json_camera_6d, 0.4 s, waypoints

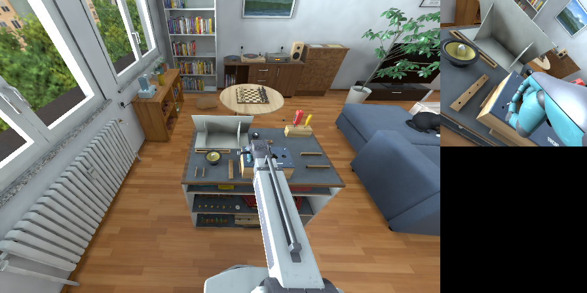R 168 76 945, 1 74 68, 3 -68 74, 0, tips 18 38 104, 20 54 103, 7 32 74, -8 29 67, -17 31 59. Base. Camera 879, 0 -73 -69
{"arm": {"position": [0.168, 0.076, 0.945], "rotation": [-0.999, -0.013, 0.032, 0.032, -0.677, 0.735], "gripper": 0.000, "thumb": [0.018, 0.038, 0.104], "index": [0.020, 0.054, 0.103], "middle": [0.007, 0.032, 0.074], "ring": [-0.008, 0.029, 0.067], "little": [-0.017, 0.031, 0.059]}, "base": [0.000, 0.000, 0.000]}

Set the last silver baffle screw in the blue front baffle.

{"arm": {"position": [0.166, 0.084, 0.945], "rotation": [-0.999, -0.013, 0.032, 0.032, -0.677, 0.735], "gripper": 0.000, "thumb": [0.018, 0.042, 0.102], "index": [0.020, 0.050, 0.101], "middle": [0.007, 0.032, 0.074], "ring": [-0.008, 0.029, 0.066], "little": [-0.016, 0.031, 0.059]}, "base": [0.000, 0.000, 0.000]}
